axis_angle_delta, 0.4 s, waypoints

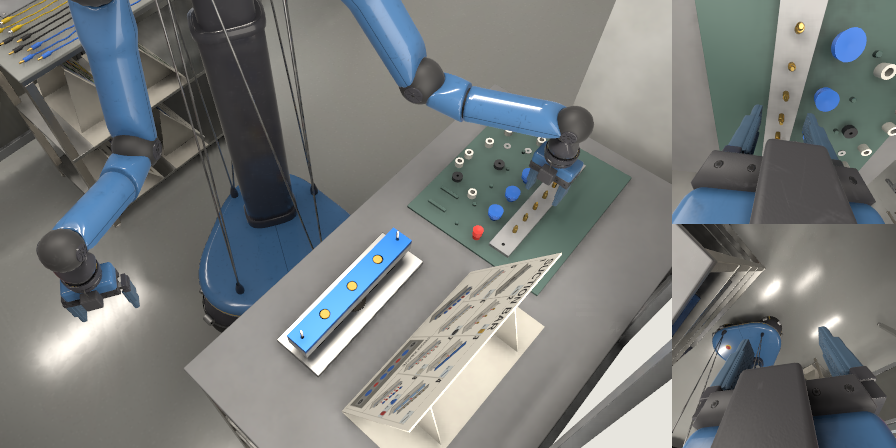R 445 -378 115, 0 0 -100, 0 -100 0, 94. L 416 600 66, -1 0 -100, -85 -52 1, 60. Base. Camera 1078 -38 1207, -53 12 -84, 27 96 -4

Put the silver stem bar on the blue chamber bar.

right position: 0.0 0.0 0.0
left position: 0.1 -0.1 -4.3; rotation: 0.37 -0.80 0.48 0.6
base: 0.0 0.0 0.0
